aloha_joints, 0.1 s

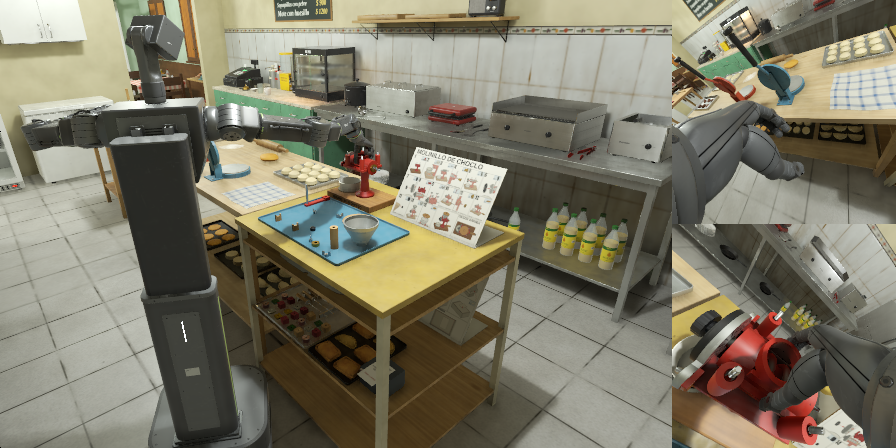R joints 47 69 -41 47 54 -54 39, 485 -727 194, 1 1 -100, 52 -86 0, 71, tips 12 -2 104, 20 81 105, 5 81 105, -8 34 56, -18 32 50. L joints 76 54 -74 97 81 -55 25, 580 185 286, -9 -25 -96, -93 36 -1, 46, tips 13 -10 105, 20 -69 106, 5 -69 105, -8 -34 55, -18 -33 50. Torso joints 895. Base. Camera -1378 -328 765, 90 -13 -42, -16 -99 -3
[1.319, 0.951, -1.295, 1.690, 1.422, -0.953, 0.438, 0.57, 0.013, -0.010, 0.105, 0.020, -0.069, 0.106, 0.005, -0.069, 0.105, -0.008, -0.034, 0.055, -0.018, -0.033, 0.050, 0.812, 1.210, -0.723, 0.819, 0.935, -0.947, 0.679, 0.87, 0.012, -0.002, 0.104, 0.020, 0.081, 0.105, 0.005, 0.081, 0.105, -0.008, 0.034, 0.056, -0.018, 0.032, 0.050, 0.895, 0.000, 0.000, 0.000]

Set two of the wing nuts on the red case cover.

[1.319, 0.951, -1.295, 1.689, 1.422, -0.954, 0.438, 0.58, 0.013, -0.010, 0.105, 0.020, -0.069, 0.106, 0.005, -0.070, 0.105, -0.008, -0.034, 0.055, -0.018, -0.033, 0.050, 0.818, 1.204, -0.723, 0.808, 0.934, -0.945, 0.672, 0.88, 0.012, -0.003, 0.104, 0.020, 0.082, 0.105, 0.005, 0.081, 0.105, -0.008, 0.034, 0.056, -0.017, 0.032, 0.050, 0.895, 0.000, 0.000, 0.001]
